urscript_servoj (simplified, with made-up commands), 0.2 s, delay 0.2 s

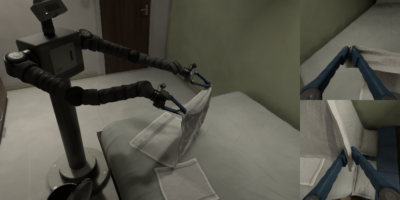R joints 75 0 -71 50 38 -48 -25, 861 74 1031, 86 27 -44, 45 4 89, 2. L joints 64 34 -48 50 28 -39 24, 891 472 1010, 90 24 -37, 6 -90 -44, 4. Camera 1096 -800 1717, -37 73 -57, 88 47 4
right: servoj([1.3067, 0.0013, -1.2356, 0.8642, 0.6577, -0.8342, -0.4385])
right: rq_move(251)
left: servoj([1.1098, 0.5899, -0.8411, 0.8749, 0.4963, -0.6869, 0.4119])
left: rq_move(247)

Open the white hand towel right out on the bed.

right: servoj([1.2885, -0.0685, -1.2639, 0.6568, 0.5690, -0.6242, -0.4886])
right: rq_move(255)
left: servoj([1.1366, 0.4850, -0.8574, 0.6377, 0.3751, -0.4875, 0.3963])
left: rq_move(255)
